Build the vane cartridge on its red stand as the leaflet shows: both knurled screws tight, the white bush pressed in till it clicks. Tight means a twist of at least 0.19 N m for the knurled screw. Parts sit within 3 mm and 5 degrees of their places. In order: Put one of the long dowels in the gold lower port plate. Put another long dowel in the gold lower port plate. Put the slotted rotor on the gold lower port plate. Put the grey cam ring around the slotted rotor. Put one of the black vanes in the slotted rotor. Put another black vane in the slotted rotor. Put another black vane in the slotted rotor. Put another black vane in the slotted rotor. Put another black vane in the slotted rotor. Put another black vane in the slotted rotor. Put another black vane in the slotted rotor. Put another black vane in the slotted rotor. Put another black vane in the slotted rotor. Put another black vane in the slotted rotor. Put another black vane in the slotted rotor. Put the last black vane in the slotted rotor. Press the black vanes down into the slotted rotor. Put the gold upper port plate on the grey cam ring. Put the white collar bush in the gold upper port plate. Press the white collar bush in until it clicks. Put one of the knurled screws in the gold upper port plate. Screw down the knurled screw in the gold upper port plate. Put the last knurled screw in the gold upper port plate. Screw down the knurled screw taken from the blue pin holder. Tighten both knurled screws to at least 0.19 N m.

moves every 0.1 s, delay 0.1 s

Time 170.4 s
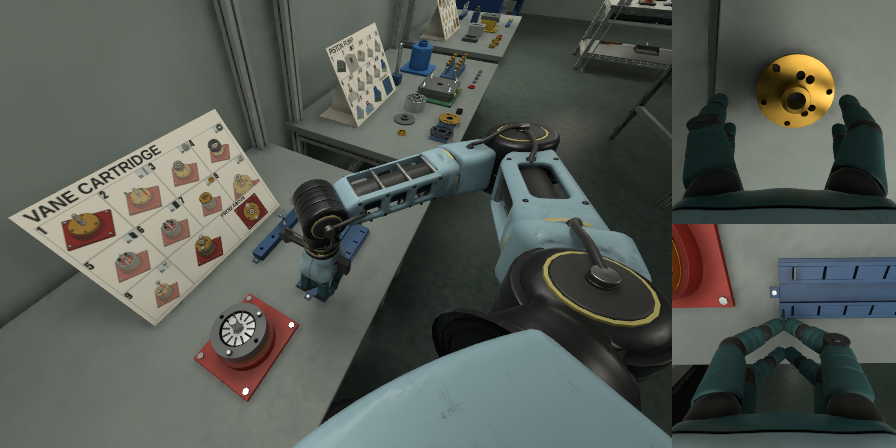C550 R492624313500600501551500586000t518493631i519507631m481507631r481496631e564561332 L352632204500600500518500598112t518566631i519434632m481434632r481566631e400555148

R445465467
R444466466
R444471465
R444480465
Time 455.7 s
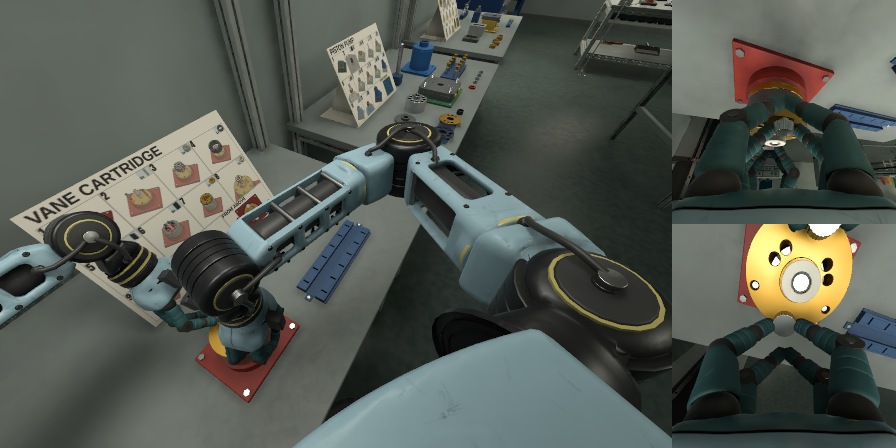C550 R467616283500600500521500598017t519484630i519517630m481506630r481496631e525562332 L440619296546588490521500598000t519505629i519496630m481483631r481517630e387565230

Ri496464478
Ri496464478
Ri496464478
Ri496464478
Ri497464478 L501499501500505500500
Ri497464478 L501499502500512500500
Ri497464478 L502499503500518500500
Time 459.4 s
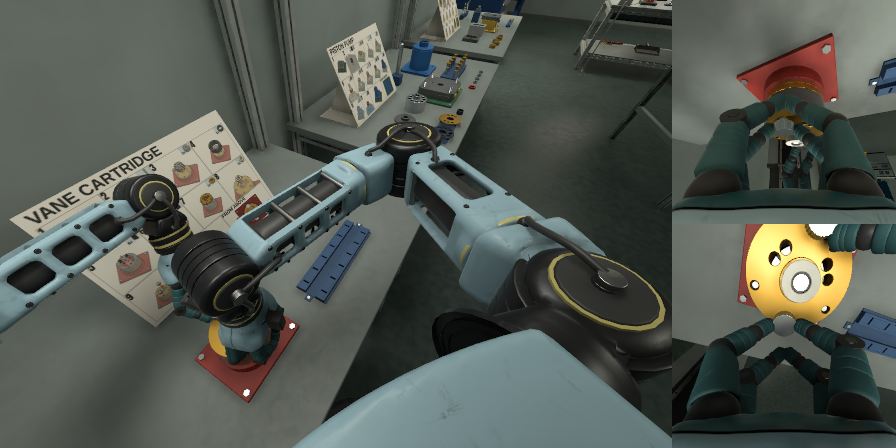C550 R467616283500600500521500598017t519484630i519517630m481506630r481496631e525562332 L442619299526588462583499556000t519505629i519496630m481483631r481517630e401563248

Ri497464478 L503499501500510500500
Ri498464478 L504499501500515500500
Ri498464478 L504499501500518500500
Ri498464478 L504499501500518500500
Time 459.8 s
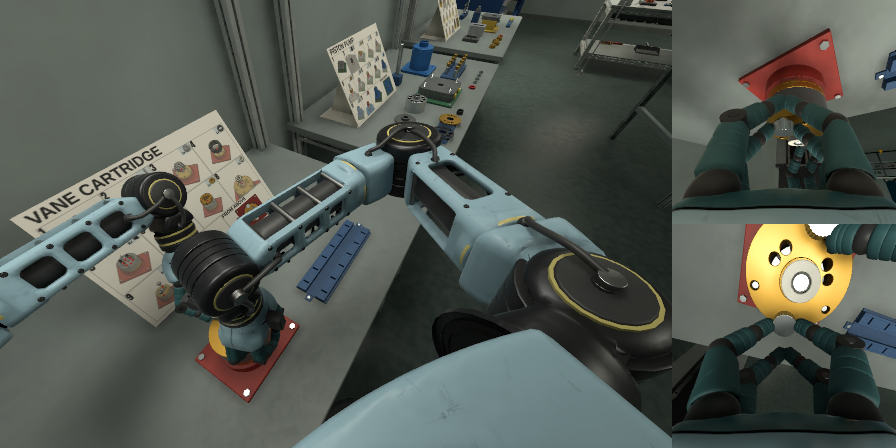C550 R467616283500600500521500598017t519484630i519517630m481506630r481496631e525562332 L442619299522588459589499546000t519505629i519496630m481483631r481517630e403563250

Ri498464478 L504499501500518500500
Ri498464478 L503499501500514500500
Ri498464478
Ri498464478
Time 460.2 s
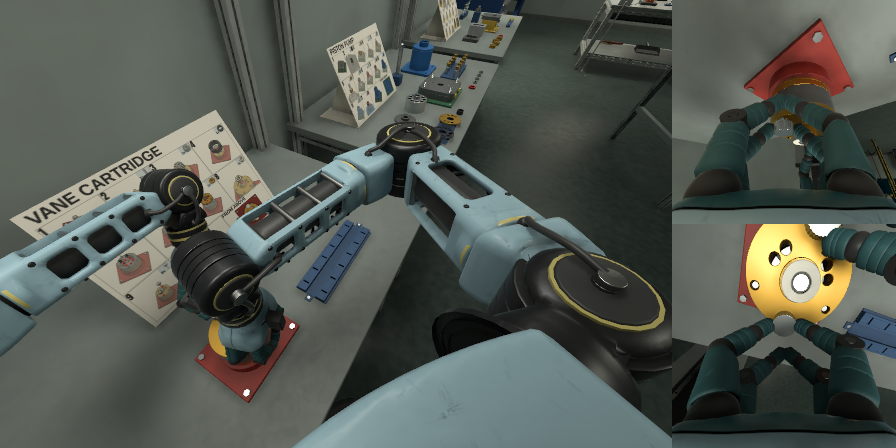C550 R467616283500600500521500598017t519484630i519517630m481506630r481496631e525562332 L443619300514588455596499528000t519505629i519496630m481483631r481517630e407562253

Ri498464478 L501499500500501500500
Ri498464478
Ri498464478
Ri498464478
Ri498464478
Ri498464478
Ri498464478 L500500499
Ri498464478
Ri498464478
Ri498464478
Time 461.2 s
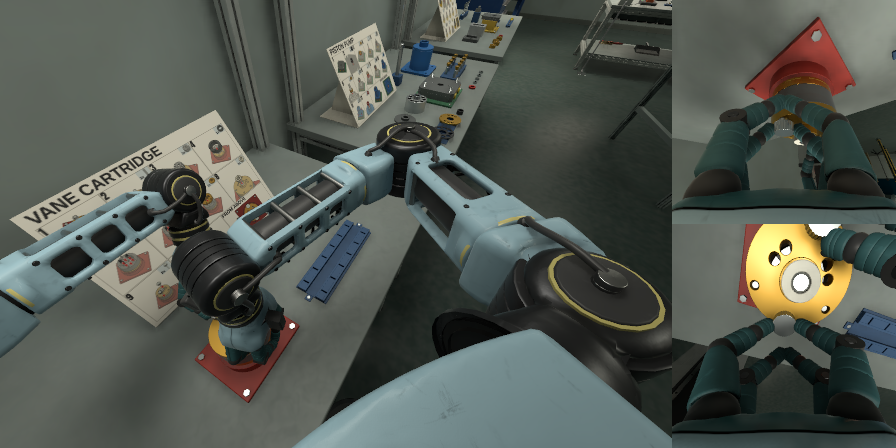C550 R467616283500600500521500598017t519484630i519517630m481506630r481496631e525562332 L443619300513588455596499527000t519505629i519496630m481483631r481517630e407562254

Ri498464478
Ri498464478
Ri498464478
Ri498464478
Ri498464478
Ri498464478 Lt500481488i500529478m500534480r500467481
Ri498464478 Lt500494495i500514490m500521490r500479491
Ri498464478 Lt500510501i500492500m500503499r500497499
Ri498464478 Lt500517502i500482501m500495500r500505500
Ri498464478 Li500482502m500494500r500506500
Ri498464478 Lm500495500
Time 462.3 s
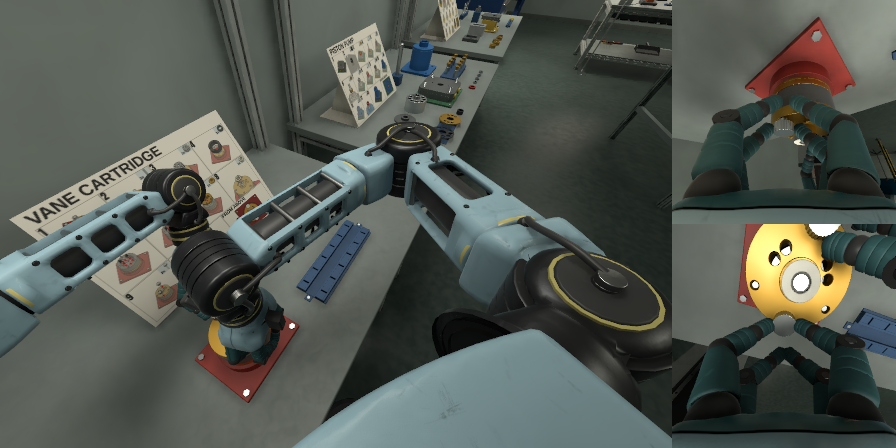C550 R467616283500600500521500598017t519484630i519517630m481506630r481496631e525562332 L443619300513588455596499527014t519517630i519487630m481480631r481520631e407562254

Ri498464478 Lr500503501
Ri498464478 Lm500499500r500500501
Ri498464478
Ri498464478 Lm500501500r500499500
Ri498464478
Ri498464478
Ri499464478
Ri499464478
Ri499464478 L500499499500498500500
Ri499464478 L498499498500485500500
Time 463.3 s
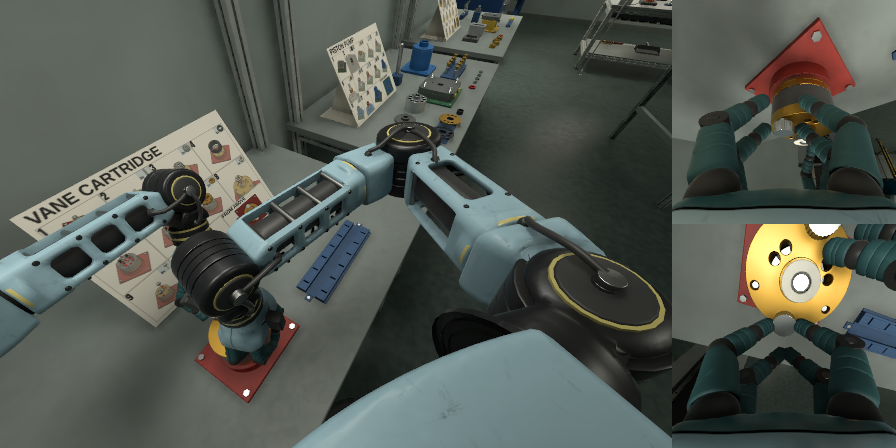C550 R467616283500600500521500598017t519484630i519517630m481506630r481496631e525562332 L443619300513588455596499527029t519523631i519478631m481477631r481522631e407562254

Ri499464478 L495498496500470500500
Ri499464478 L492498494500457500500
Ri499464478 L492499493500452500500
Ri499464478 L493500492500450500500
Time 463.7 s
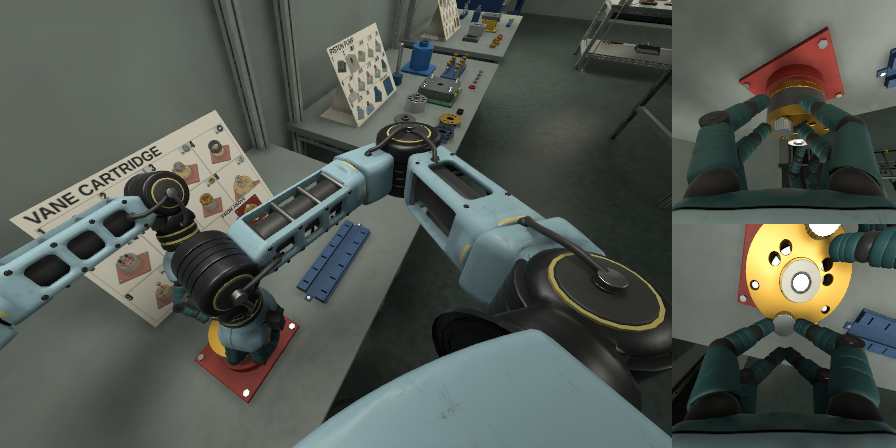C550 R467616283500600500521500598017t519484630i519517630m481506630r481496631e525562332 L442618299524589460586500552029t519523631i519478631m481478631r481522631e402563249

Rt500523489i499464478 L494499491500450500500
L495499490500450500500
L496499490500450499500
L498499489500450499500
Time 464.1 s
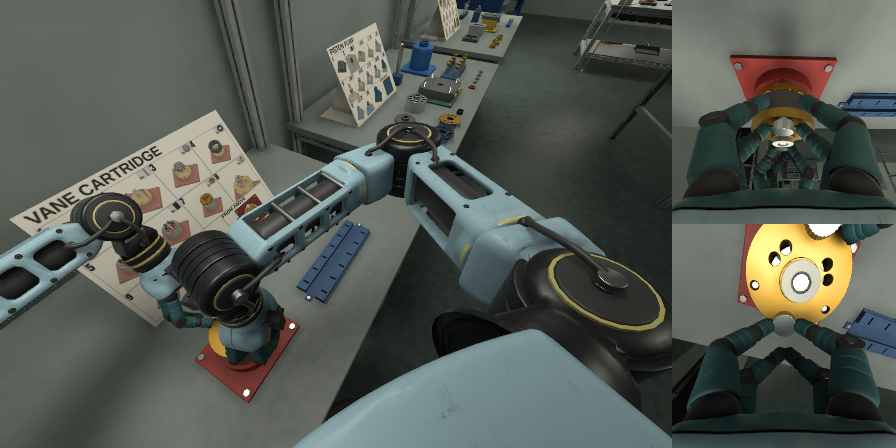C550 R467616283500600500521500598017t519484630i519517630m481506630r481496631e525562332 L440618297542589481543500590029t519523631i519478631m481478631r481522631e391565236

L499499489500452499500
L501499492499465499500
L501499495499481499500
hold
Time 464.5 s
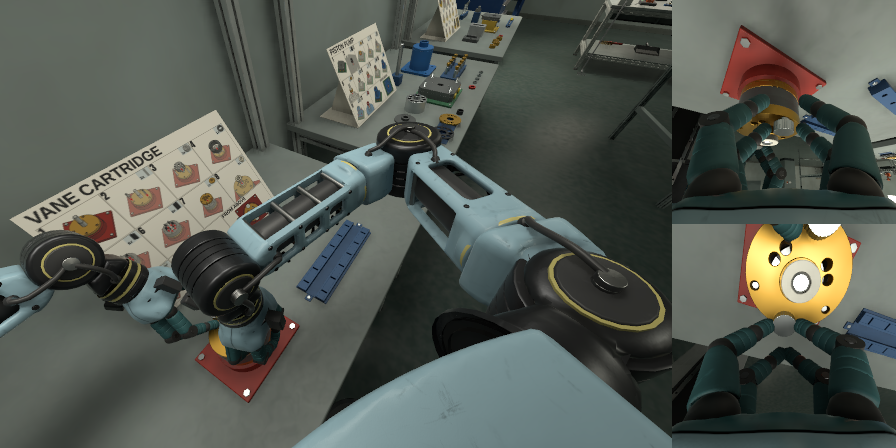C550 R467616284500600500521500598017t519484630i519517630m481506630r481496631e526562332 L440618295546589506489499599029t519523631i519478631m481478631r481522631e383565222

hold
hold
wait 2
Lt500495500i500505500m500504500r500495500
L500501499
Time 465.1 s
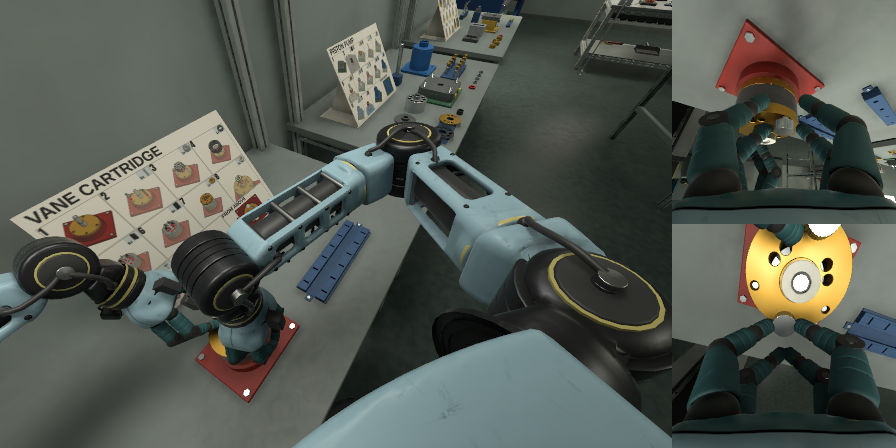C550 R467616284500600500521500598017t519484630i519517630m481506630r481496631e525562332 L440618294546588508484500599029t519523631i519478631m481478631r481522631e383565220

Lt500495500m500504500r500495500
Lt500495500i500505500m500504500r500499500
Lt500495500i500504500m500499500
Lt500495500i500504500m500499500
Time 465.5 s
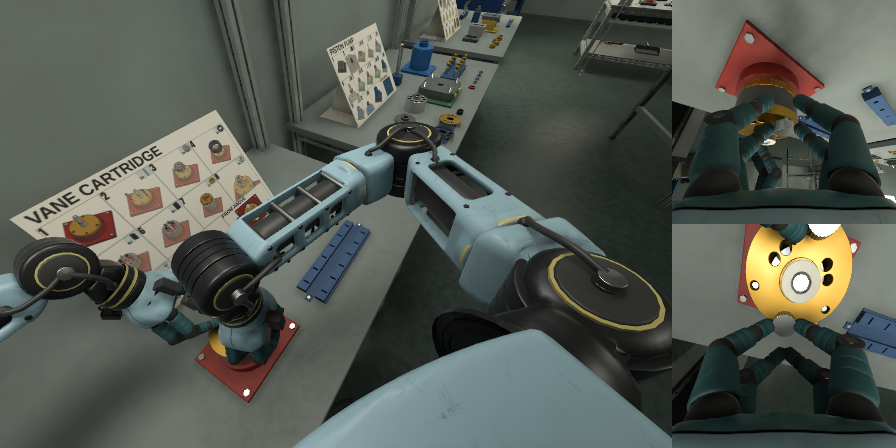C550 R467616284500600500521500598017t519484630i519517630m481506630r481496631e525562332 L439619294546588508484500599018t519517631i519482631m481481631r481519632e383565220

Lt500495500i500504500
Lt500495500i500504500
L501499499t500495500i500504500
Lt500495500i500504500
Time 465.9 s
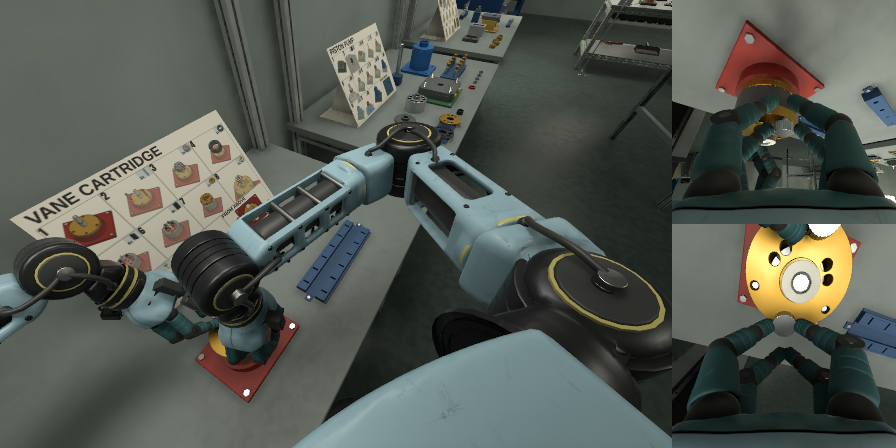C550 R467616283500600500521500598017t519484630i519517630m481506630r481496631e525562332 L439619294546588508484500599008t519511631i519487631m481480631r481520632e383565220

Lt500495500i500504500
Li500504500
Li500505500
Lt500499500i500503500m500501500r500498500
Lt500491496i500512494m500513496r500486495
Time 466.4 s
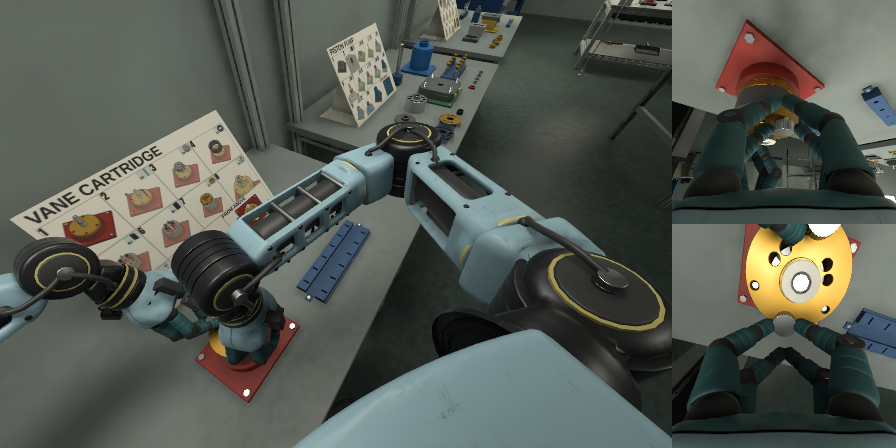C550 R467616283500600500521500598017t519484630i519517630m481506630r481496631e525562332 L440618294546588508484500599000t519506632i519492632m481480631r481520632e383565220

Lt500483490i500524485m500527488r500472487
Lt500475483i500535474m500537478r500462477
Li500534474
Lt500477485
Lt500478485
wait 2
L501499501501506500500
L500499502501513500500
L500499503500519500500
